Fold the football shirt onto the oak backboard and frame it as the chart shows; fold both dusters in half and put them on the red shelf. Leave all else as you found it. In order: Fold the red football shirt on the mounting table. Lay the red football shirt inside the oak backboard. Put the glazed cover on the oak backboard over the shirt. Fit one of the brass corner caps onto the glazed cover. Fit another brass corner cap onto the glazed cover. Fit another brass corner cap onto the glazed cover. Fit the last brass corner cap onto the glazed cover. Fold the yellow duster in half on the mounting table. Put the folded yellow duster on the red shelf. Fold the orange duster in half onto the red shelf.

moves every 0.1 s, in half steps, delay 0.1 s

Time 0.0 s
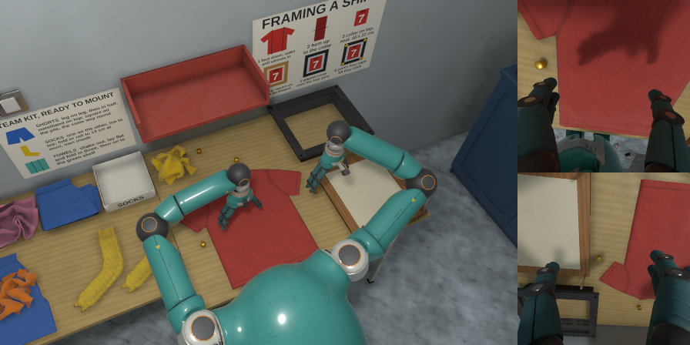C554 R559821484501600500415501447126t500425646i512574647m488574647e623789456 L484843460500600501585499553126t500575645i512426647m488426647e423796418

hold
B499497497
B496491491
B493483483
B490476476
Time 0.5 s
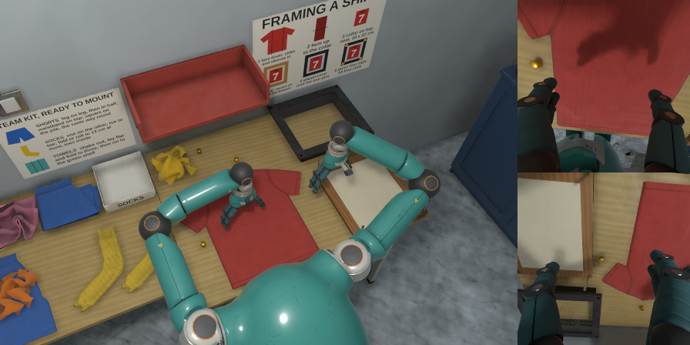C554 R563821483501600500414501449126t500425646i512574647m488574647e626789455 L488843461501600501586499552126t500575645i512426647m488426647e426796420

B488472471
B488472471
B489475475
B492481481
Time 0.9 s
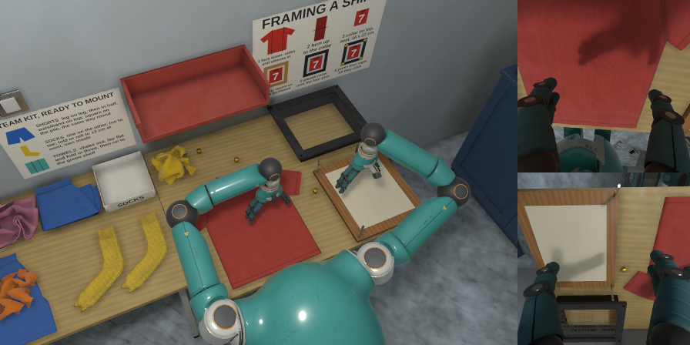C554 R587821482501600500410501456126t500425646i512574647m488574647e646789448 L511843466500600501590500544126t500575645i512426647m488426647e443796429

B496490490
hold
hold
hold
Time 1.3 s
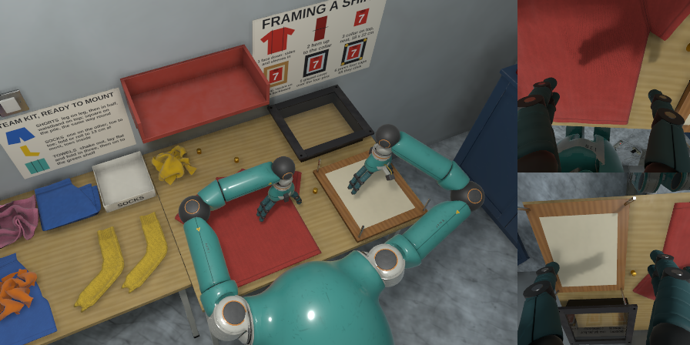C554 R594821481501600500409501458126t500425646i512574647m488574647e655789445 L518843467500600501591500542126t500575645i512426647m488426647e452796433

hold
hold
hold
hold
L482500499t500498501i500502501m500502501
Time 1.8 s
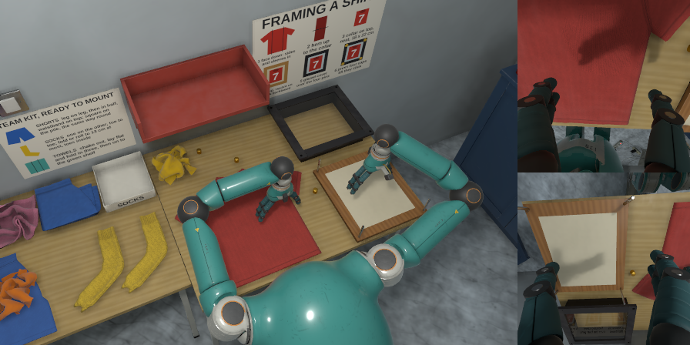C554 R594821481501600500409501458126t500425646i512574647m488574647e655789445 L517843467500600501591499542126t500575645i512426647m488426647e452796433

L463498498t500493503i500505502m500505502
L453498498t500496500i500502500m500502500
L452498499t500492502i500506502m500506502
L447498500t500501498i500500499m500500499
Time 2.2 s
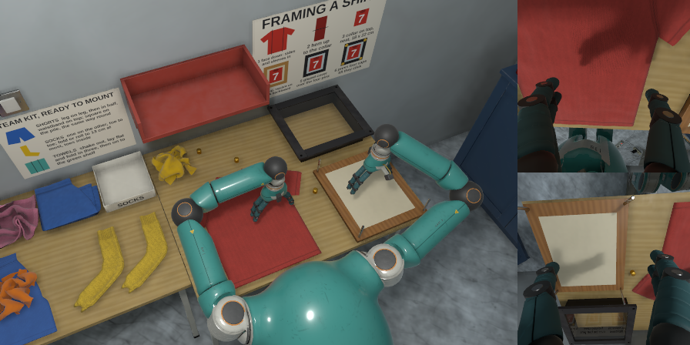C554 R594821481501600500409501458126t500425646i512574647m488574647e655789445 L511843466500600501591499542124t500570647i512429648m488429648e446796431

L442498499t500499499i500506499m500506499
L435500497t500500498i500506498m500506498
L429500499t500494499i500505499m500505499
L426498501t500491499i500503499m500503499
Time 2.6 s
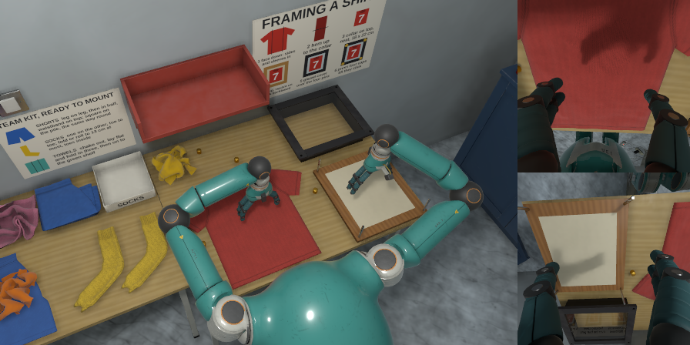C554 R594821481501600500409501458126t500425646i512574647m488574647e655789445 L498842466501600501591499542116t500568646i512435647m488435647e437797425

L421498502t500490500i500508500m500508500
L417500503t500492500i500505500m500505500
L415500504498500501500t500493500i500508500m500508500
L416500505t500494500
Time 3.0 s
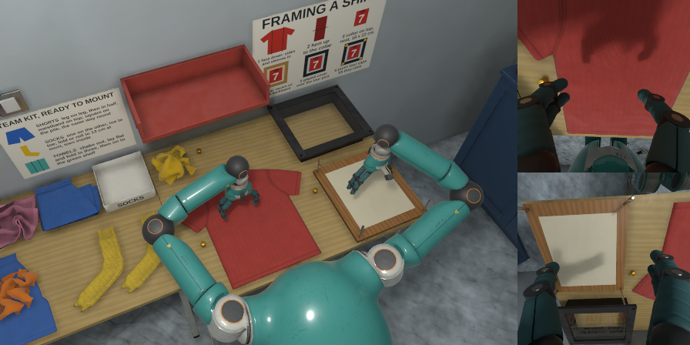C554 R594821481501600500409501458126t500425646i512574647m488574647e655789445 L481842466500600501591499542099t500558646i512442647m488442647e426799417

L418500507t500494500i500508500m500508500
L420502507t500494500i500512500m500512500e472498466
L427502510t500493500i500512500m500512500
L433508511500502500500t500493500i500511500m500511500
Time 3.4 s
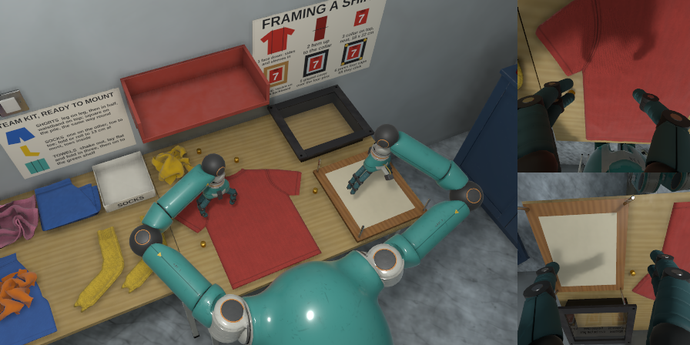C554 R594821481501600500409501458126t500425646i512574647m488574647e655789445 L462842468500600500591500542083t500551646i512451647m488451647e419799410

L436518511t500494500i500507500m500507500
L443526511t500494500i500505500m500505500
L451528512t500493500i500505500m500505500
L458530511t500489500i500505500m500505500
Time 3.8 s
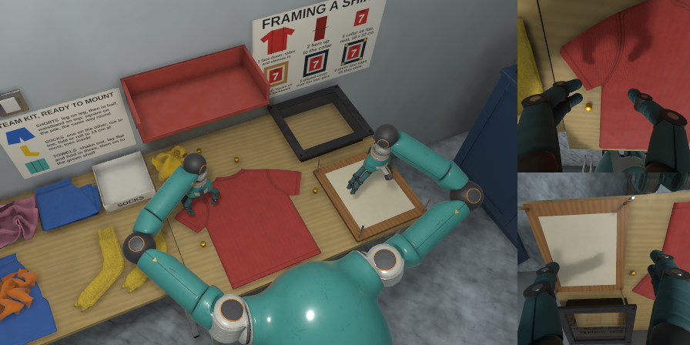C554 R594821481501600500409501458126t500425646i512574647m488574647e655789445 L448846470500600500591500541065t500543646i512462647m488462647e415801405

L463528511t500488500i500505500m500505500
L466526508t500495500i500505500m500505500
L472524509t500495500i500505500m500505500
L476522508t500496500i500505500m500505500
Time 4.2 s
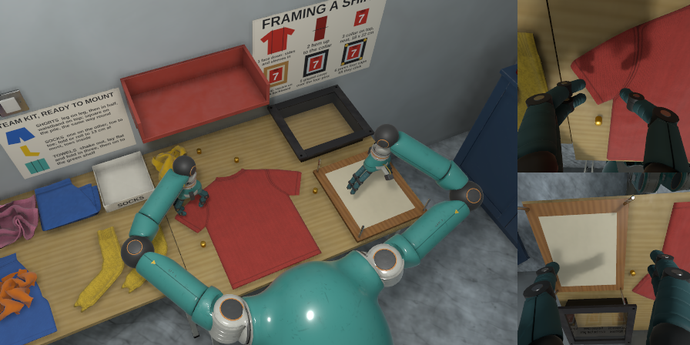C554 R594821481501600500409501458126t500425646i512574647m488574647e655789445 L440852472500600500591500541048t500532646i512467647m488467647e413804404

L480520507i500505500m500505500
L488512504t500495499i500504499m500504499
L496504501t500490497i500507498m500507498
Lt500498500i500501500m500501500
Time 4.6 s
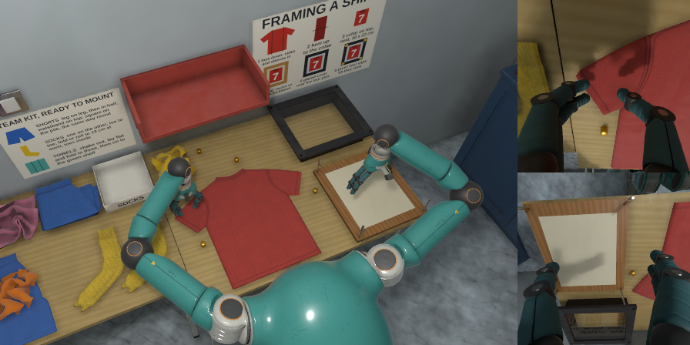C554 R594821481501600500409501458126t500425646i512574647m488574647e655789445 L435856474500600500591500541038t500527646i512473646m488473646e413806403

L500500500t500503501i500500501m500500501
hold
hold
Lt500501500
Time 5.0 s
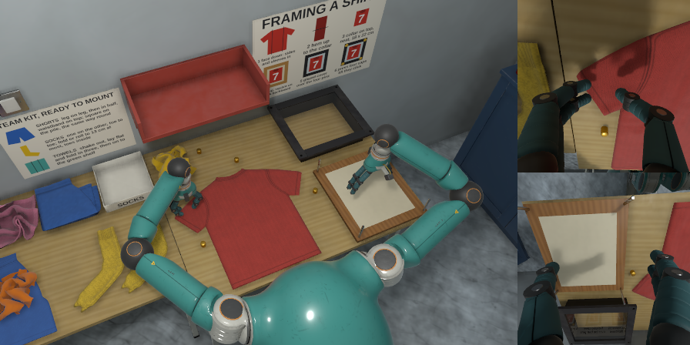C554 R594821481501600500409501458126t500425646i512574647m488574647e655789445 L435856474500600500591500541035t500526645i512474647m488474647e413806403

R503500500500502500500
R506500501501504502500
R506498501501506502500
R507498500501506502500
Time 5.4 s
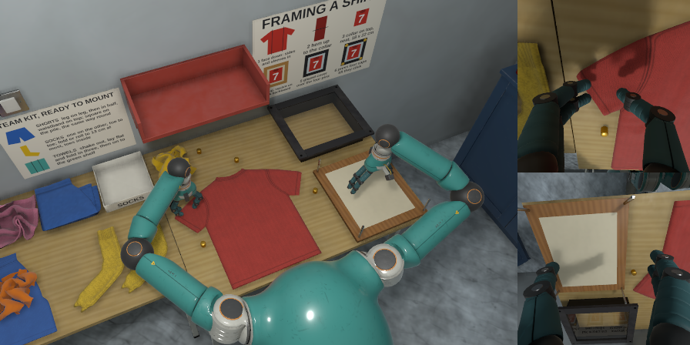C554 R595821481500600501408500460126t500425646i512574647m488574647e655789444 L435856474500600500591500541036t500527645i512474647m488474647e413806403

R508498501501508502500
R511500502502508503500e508508491
R511500502501510504500e510512493
R511500502501512504500e511514492
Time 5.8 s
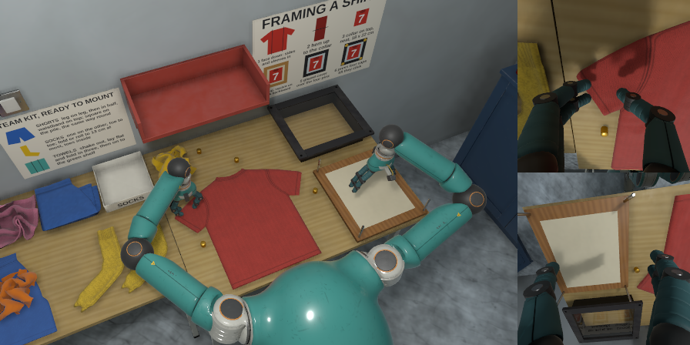C554 R597821481498600502406499466126t500425646i512574647m488574647e657790442 L435856474500600500591500541036t500527645i512474647m488474647e413806403

R514502502501512504500
R514502502502512506500
R514502502502514506500e514512485
R514504502500514507500e513522490
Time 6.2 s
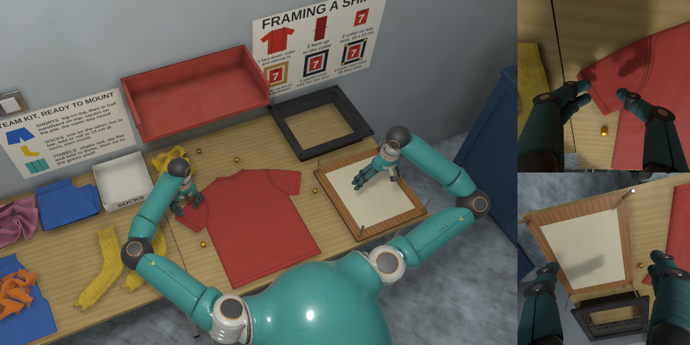C554 R599821481495600503403496475126t500425646i512574647m488574647e659792440 L435856474500600500591500541036t500527645i512474647m488474647e413806403

R514506502500514510500e515524486
R514508502500516510500e513526488
R514510502498516511500e511530492
R511512504498516511500e513532490
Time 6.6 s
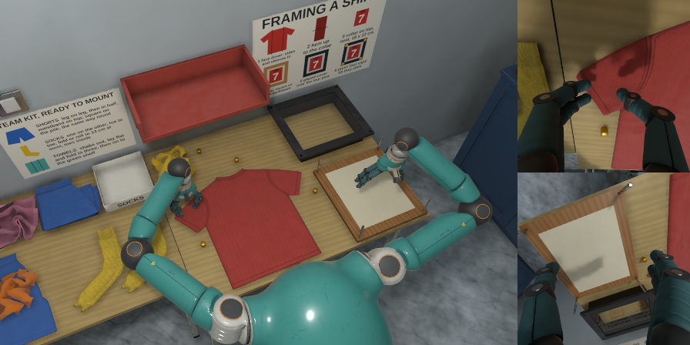C554 R602823482488599504402489487126t500425646i512574647m488574647e662797437 L435856474500600500591500541036t500527645i512474647m488474647e413806403

R508514504497516512500e513534490
R505518504496516515500e511538492
R502520503495514516500e508542497
R498522504495514516500e504546502
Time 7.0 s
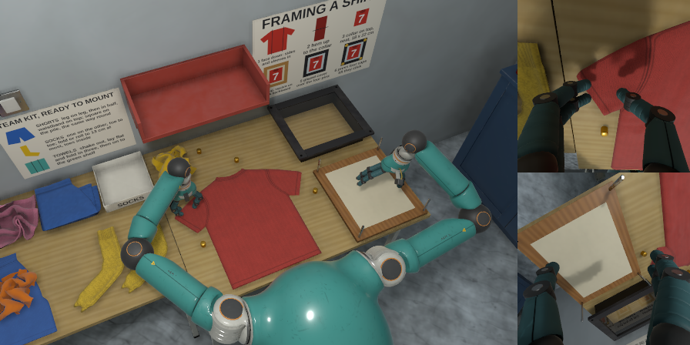C554 R604826483478598504402478499126t500425646i512574647m488574647e665804435 L435856474500600500591500541036t500527645i512474647m488474647e413806403

R492522506493514518500e504550502
R488524507492512519500e500552507
R482526506490510520500e496556511 Le500502500
R473526508490508520500e492554513
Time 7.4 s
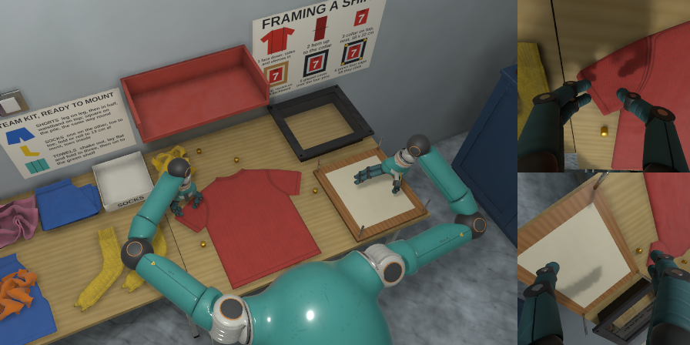C554 R602831484466594502407466510126t500425646i512574647m488574647e665815436 L435856474500600500591500541036t500527645i512474647m488474647e413806403

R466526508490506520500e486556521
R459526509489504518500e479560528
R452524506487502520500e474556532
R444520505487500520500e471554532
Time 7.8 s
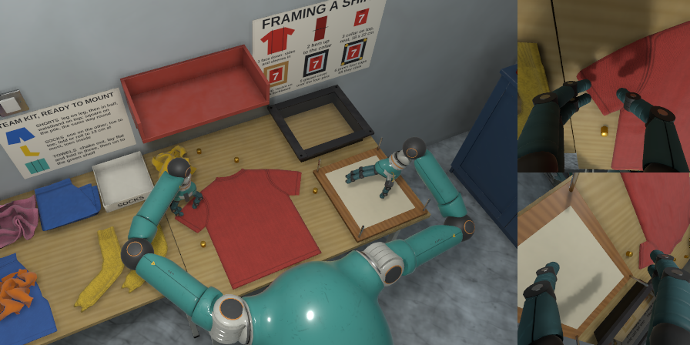C554 R594836485452588496413453517126t500425646i512574647m488574647e662828440 L435856474500600500591500541036t500527645i512474647m488474647e413806403

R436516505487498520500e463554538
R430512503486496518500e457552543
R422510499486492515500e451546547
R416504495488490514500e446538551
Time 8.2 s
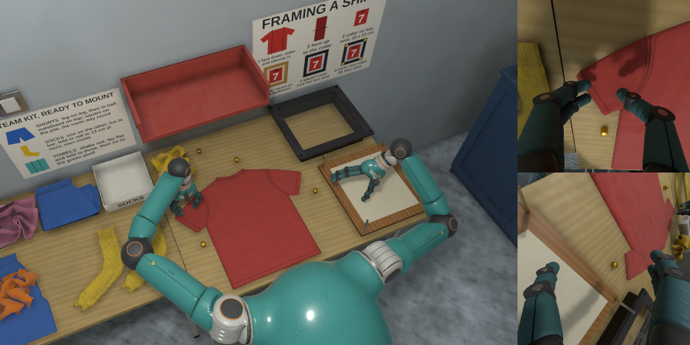C554 R579840486441579486420444521126t500425646i512574647m488574647e654839449 L435856474500600500591500541036t500527645i512474647m488474647e413806403

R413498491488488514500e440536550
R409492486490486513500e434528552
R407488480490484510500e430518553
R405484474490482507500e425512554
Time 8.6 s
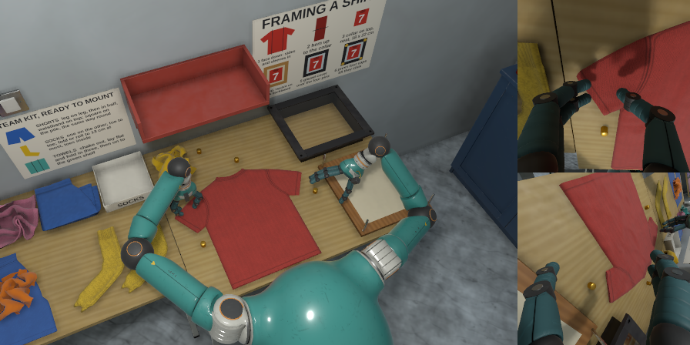C554 R559839483435572474424438519126t500425646i512574647m488574647e641846460 L435856474500600500591500541036t500527645i512474647m488474647e413806403

R406480468494480505500e423504553
R409476463495480504500e421496552
R412474456496480501500e419488549
R417474453499478498500
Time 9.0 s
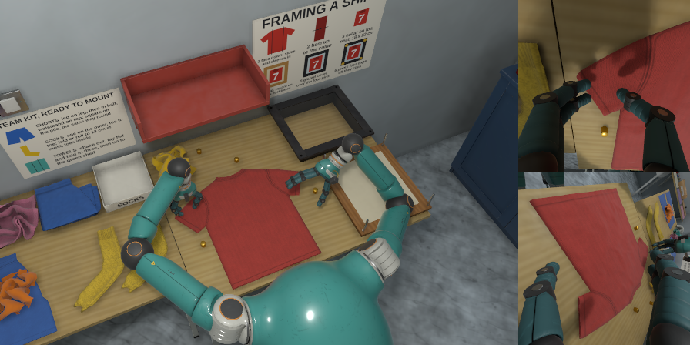C554 R539835476438568461423437511126t500425646i512574647m488574647e624847472 L435856474500600500591500541036t500527645i512474647m488474647e413806403

R420474447502478496500
R425476441502480493500e419466536
R431480439504482489500e421458532
R437484437507482490500e422454526
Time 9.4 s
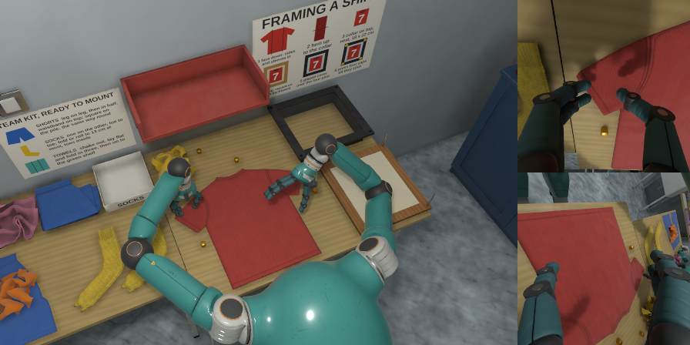C554 R522830464449571453420441498126t500425646i512574647m488574647e606841482 L435856474500600500591500541036t500527645i512474647m488474647e413806403

R443486435509482488500e423452521
R449490436512484486500e425448517
R455494437514486485500e426444511
R461498439514486485500e432444506
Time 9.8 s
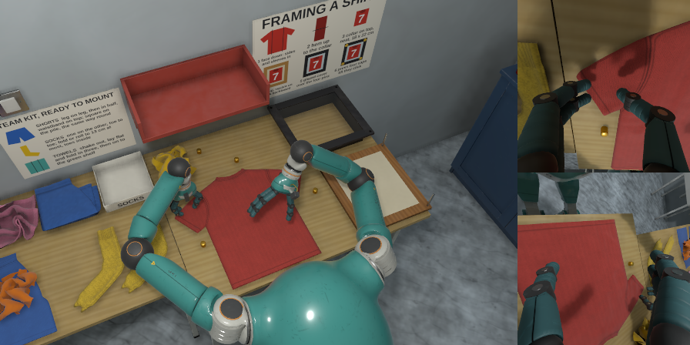C554 R509827450463580453415450483126t500425646i512574647m488574647e589830487 L435856474500600500591500541036t500527645i512474647m488474647e413806403

R468500444516488485500e436442501
R473504448519490486500e440442497
R478506451519492486500e445442494
R482508456518494487500e450446490
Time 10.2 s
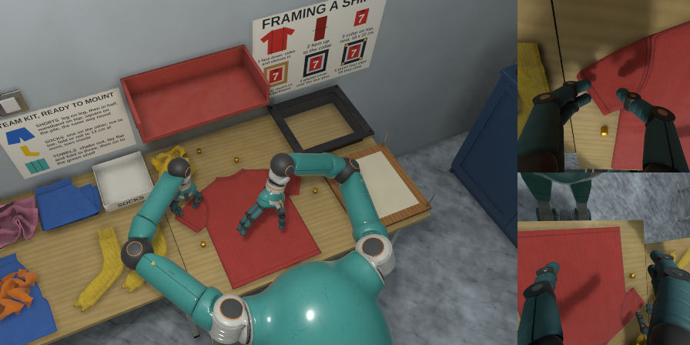C554 R503828438477589461412464470126t500425646i512574647m488574647e574817487 L435856474500600500591500541036t500527645i512474647m488474647e413806403

R487508462519494488500e456448488
R490510467520496487500e459448486
R491512472520498487500e462446483
R493512478519498488500e467450482
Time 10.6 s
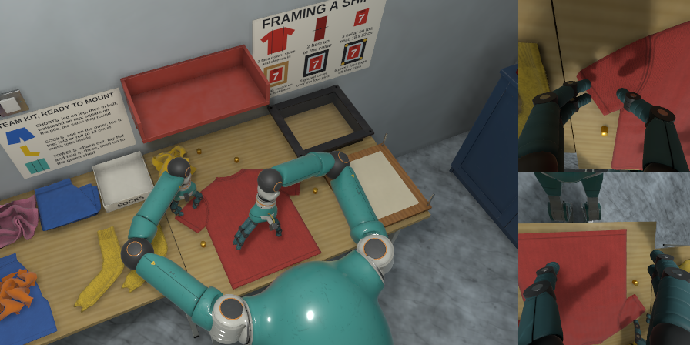C554 R500830430488596474410478462126t500425646i512574647m488574647e564805485 L435856474500600500591500541036t500527645i512474647m488474647e413806403

R496510481518498491500e472458483
R496510485517498492500e474462482
R497510490515500494500e480464483
R498510491514500495500e482466483
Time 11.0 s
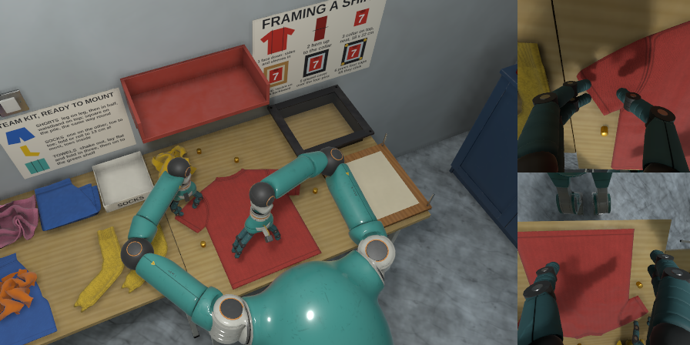C554 R499832427494599485410489459126t500425646i512574647m488574647e557795481 L435856474500600500591500541036t500527645i512474647m488474647e413806403

R500508493514500495500e484472485
R498506494512500496500e486472485
R499506496509500496500
R500502497508502497500
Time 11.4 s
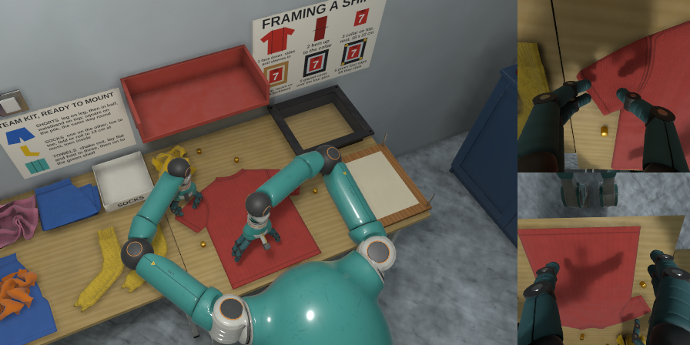C554 R499834426499600496409497458126t500425646i512574647m488574647e553789477 L435856474500600500591500541036t500527645i512474647m488474647e413806403

R502504499506502498500
R500502500
hold
R500500500
hold
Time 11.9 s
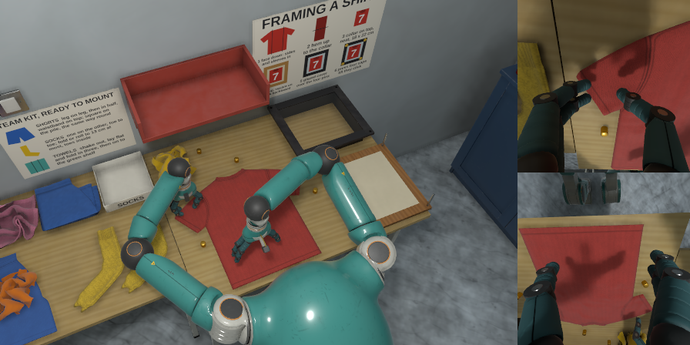C554 R499835425500600500409500459126t500425646i512574647m488574647e551787476 L435856474500600500591500541036t500527645i512474647m488474647e413806403

hold
R498504497t500502501i500499501m500499501
R494508495t500507503i500495502m500495502
R492512493t500504500i500498500m500498500e494496495
R494512492t500508503i500494502m500494502e491500494
R494512492t500498498i500500499m500500499e488504494
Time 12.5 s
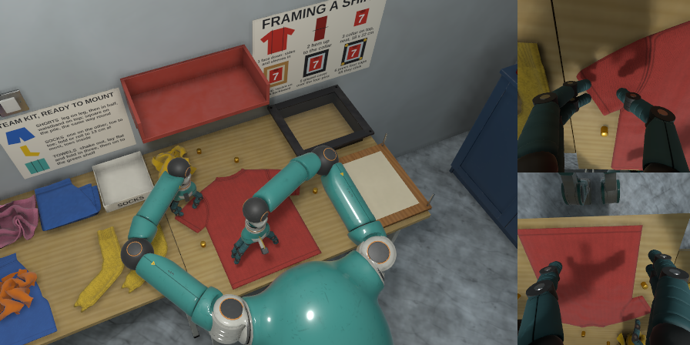C554 R498836424500600500409500459123t500430647i512571648m488571648e550787475 L435856474500600500591500541036t500527645i512474647m488474647e413806403

R491514492t500505498i500494499m500494499
R488516491t500502500i500501500m500501500
R489518488t500509502i500494501m500494501
R488520487t500503499i500496499m500496499
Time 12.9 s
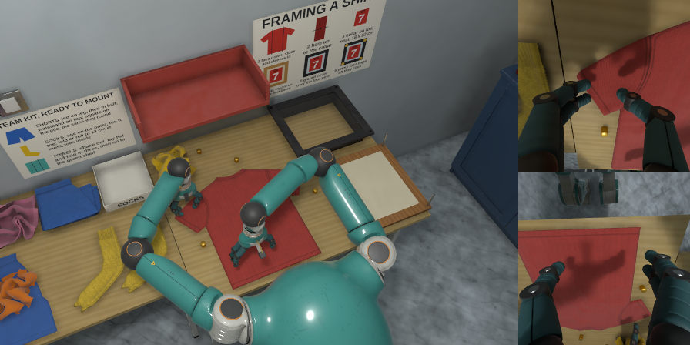C554 R496839423500600500409500459115t500434646i512567648m488567648e548788474 L435856474500600500591500541036t500527645i512474647m488474647e413806403

R488522487t500507498i500492498m500492498
R486524485t500506498i500493498m500493498
R486524485t500507499i500490499m500490499
R485524484t500506500i500488500m500488500
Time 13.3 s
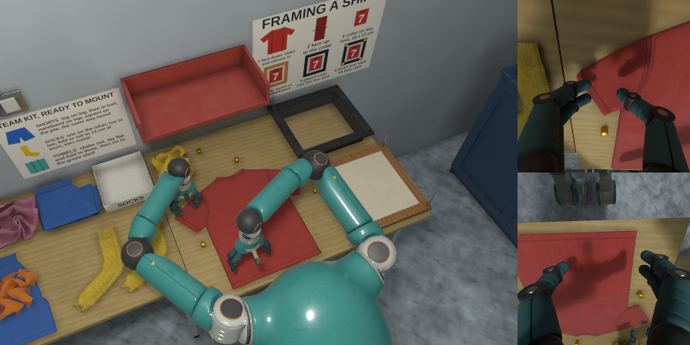C554 R493844420500600500409500459100t500441646i512559647m488559647e544790473 L435856474500600500591500541036t500527645i512474647m488474647e413806403

R484524485t500506500i500488500m500488500
R484524485t500506500i500488500m500488500
R486524485t500506500i500488500m500488500
R486524485t500507500i500490500m500490500
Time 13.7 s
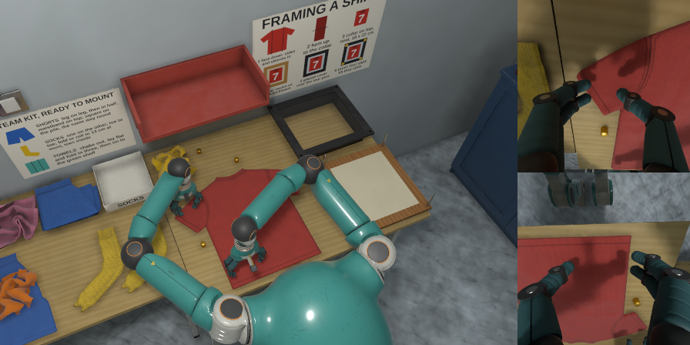C554 R489849416500600500409500459079t500449646i512545647m488545647e539793470 L435856474500600500591500541036t500527645i512474647m488474647e413806403

R485522486t500508500i500492500m500492500
R488520487t500509500
R490518487t500509500i500495500m500495500
R490516490t500511500i500495500m500495500
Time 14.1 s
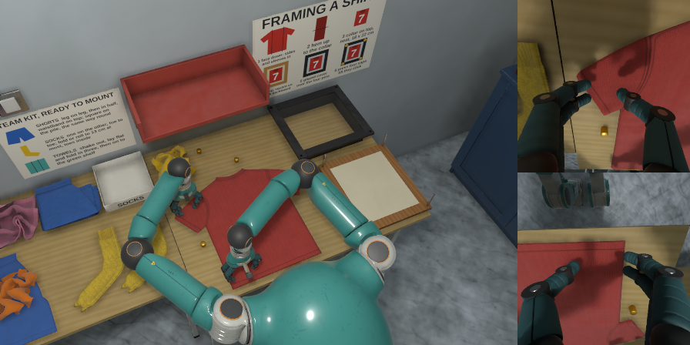C554 R486854413500600500409500459060t500458646i512535647m488535647e536796468 L435856474500600500591500541036t500527645i512474647m488474647e413806403

R491516492t500512500i500495500m500495500
R491514492t500507500i500495500m500495500
R491512492t500506500i500495500m500495500
R492510493t500506500i500495500m500495500
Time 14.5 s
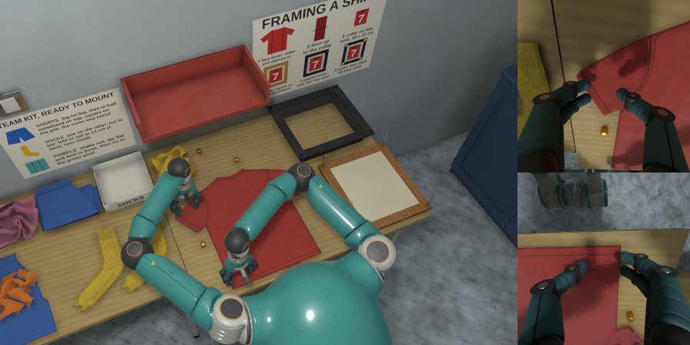C554 R484858411500600500409500459043t500470646i512530647m488530647e533798466 L435856474500600500591500541036t500527645i512474647m488474647e413806403

R495510494i500495500m500495500
Rt500505498i500497499m500497499
Rt500509497i500493498m500493498
Rt500500499i500499500m500499500
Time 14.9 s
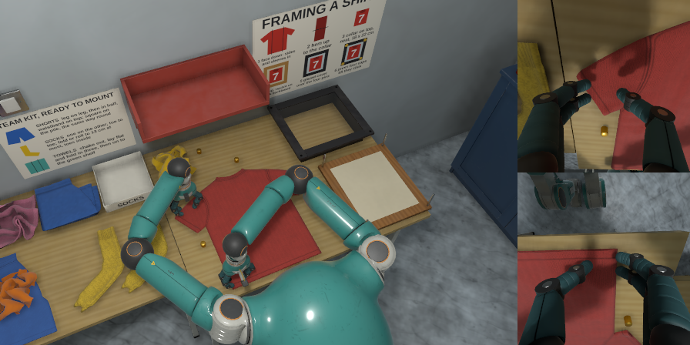C554 R483860410500600500409500459031t500476646i512524646m488524646e532799465 L435856474500600500591500541036t500527645i512474647m488474647e413806403

Rt500498501i500500501m500500501
R498502501 L500502500
R498508501t500498501 L499516498
R497516502502500499500 L497530500
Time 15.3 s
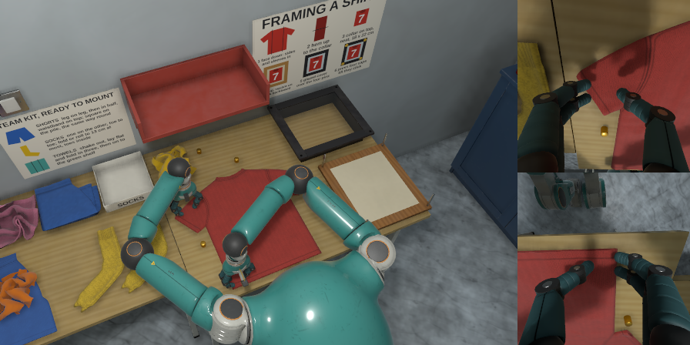C554 R483860410500600500409500459029t500477645i512523647m488523647e532799465 L435856474500600500591500541036t500527645i512474647m488474647e413806403

R497520502 L497538500499498498500
R498518504 L497534500
R500512503 L499522498
hold
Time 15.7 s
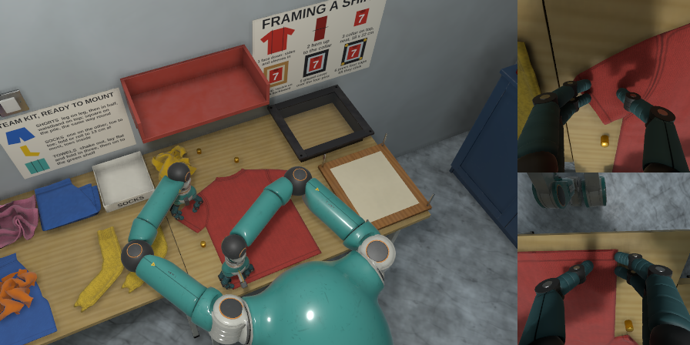C554 R482863411501600501409501459030t500476645i512523647m488523647e531801465 L435863474501600500591500542036t500527645i512474647m488474647e412810403

hold
hold
L498500501
R500502500 L498504501
R500506500 L500506500
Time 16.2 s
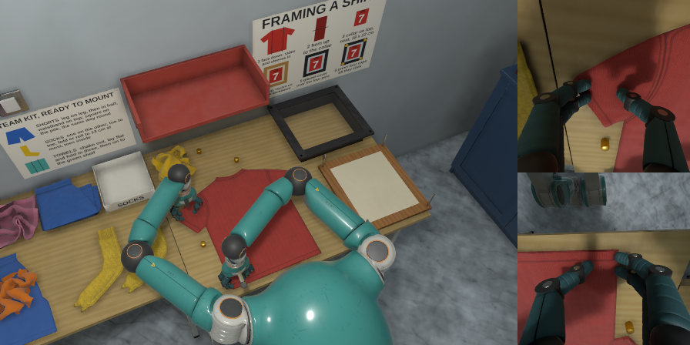C554 R482864411500600501409501459030t500476645i512523647m488523647e531802465 L435864474500600500591500542036t500527645i512474647m488474647e412810403

R500506500 L502508499
R500506500 L500506500
R500506500 L500506500
R500506500 L500508500
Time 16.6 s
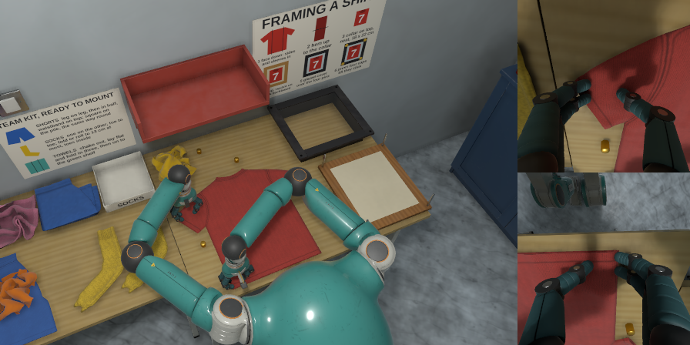C554 R482865411500600501409501459030t500476645i512523647m488523647e531802465 L435865474500600500591500542036t500527645i512474647m488474647e412811403

R500506500 L500508500500500500500
R498506501
R498506501
R500506500
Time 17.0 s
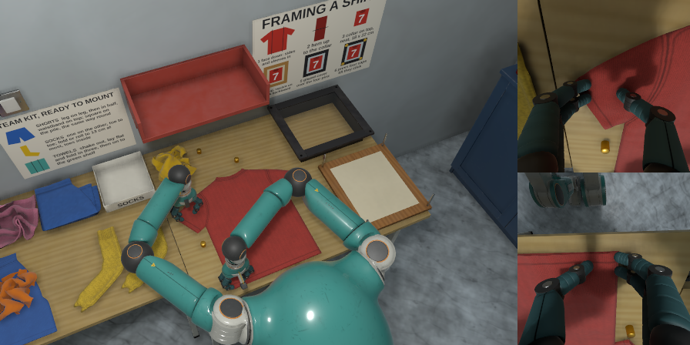C554 R482866411500600500409500459030t500476645i512522646m488523647e531803465 L435865474500600500591500542036t500527645i512474646m488474647e412811403

Li500499500
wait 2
R501506502t500502500i500499500m500498500 Lt500498500i500502500m500502500
Rt500506499i500496500m500495499 L503508500t500493498i500505499m500505499
R502506503t500511497i500492498m500491498 L504506502t500486496i500510497m500511497
R504506502t500517494i500487496m500487496 L504506502t500480492i500516495m500516495
R504506502t500516494i500487496m500487496 L504506502t500480492i500516495m500516495
R502504503t500510496i500491498 L504504502t500488495i500512497m500511497
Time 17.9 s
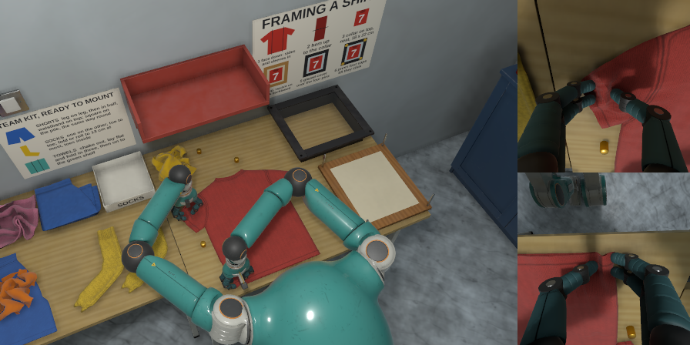C554 R483867411500600500409501459012t500486643i512515644m488515645e531803466 L435866474500600500591500542014t500514642i512483644m488484644e412811403

R502502503t500504499m500495499 L504504502t500495499i500506499m500506499
R504502502t500500502i500498501m500498501 L504504502t500500502i500502501m500502501
R504504502i500499501 L504506502t500501502i500501501m500501501
L504506502t500501502i500501501m500501501
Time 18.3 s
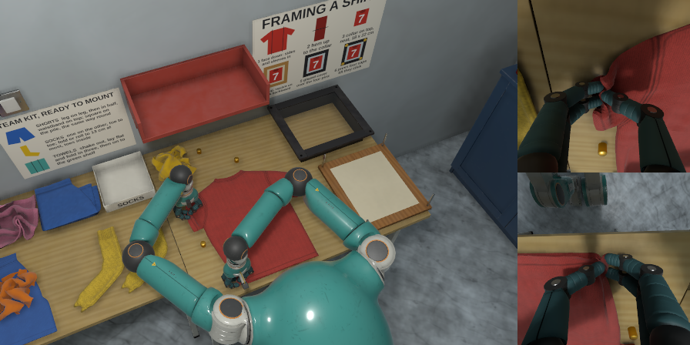C554 R483867411500600501409501459000t500493641i512509643m488509644e532803466 L436866474500600500591500542000t500505639i512492642m488492642e413811404

R504506502t500502500i500497500m500497499 L504508502t500499501i500502500m500502500
R505508504t500501500i500498500 L504508502t500499501i500502501m500502501
R505506504t500504499i500495499m500495499 L506508501t500493498i500506499m500506499
R505506504 L506508501
